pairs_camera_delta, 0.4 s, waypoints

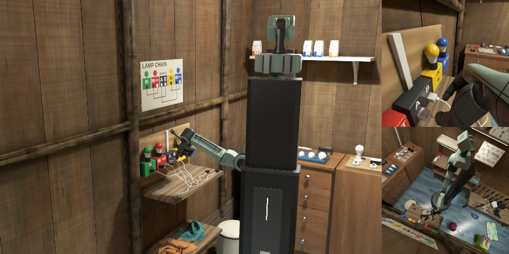R -69 178 2298, -45 74 50, 53 -22 82, 14, tips 19 33 149, 20 80 150, 8 52 90, -13 48 80. Base. Camera 843, 0 -97 -22

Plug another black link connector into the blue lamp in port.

position x=+57 y=-9 z=+17 rotation rx=+4.7 ry=-13.1 rz=-20.8 grip=-1 thumb thumb_x=+0 thumb_y=+0 thumb_z=+0 index index_x=+0 index_y=+0 index_z=+0 middle middle_x=+0 middle_y=+0 middle_z=+0 ring ring_x=+0 ring_y=+0 ring_z=-1
